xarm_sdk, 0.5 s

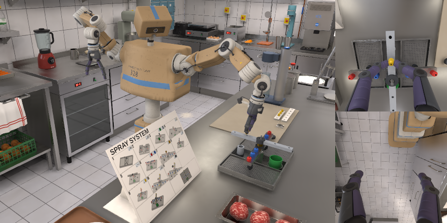R 288 -192 289, 0 0 -100, 0 100 0, 126, tips 0 -74 146, 0 74 147. L 198 704 159, 0 -14 -99, -100 1 0, 8, tips 0 13 145, 0 -12 146. Base. Camera 1408 1066 774, -76 -51 -40, -56 83 1
right.set_servo_cartesian([287.6, -192.3, 289.4, -180.0, -0.1, 179.9])
right.set_gripper_position(850)
right.move_thumb(0.0, -74.4, 146.1)
right.move_index(0.0, 73.6, 146.7)
left.set_servo_cartesian([197.7, 703.6, 158.5, -179.8, -7.9, -90.6])
left.set_gripper_position(52)
left.move_thumb(0.0, 12.7, 145.0)
left.move_index(0.0, -11.6, 146.2)
base.move(0.0, 0.0, 0.0)

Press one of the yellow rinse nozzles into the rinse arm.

right.set_servo_cartesian([287.7, -192.1, 289.4, -180.0, -0.2, 179.9])
left.set_servo_cartesian([198.1, 704.7, 146.3, -179.9, -8.0, -90.4])
left.set_gripper_position(0)
left.move_thumb(0.0, -12.3, 131.0)
left.move_index(0.0, 25.3, 122.2)
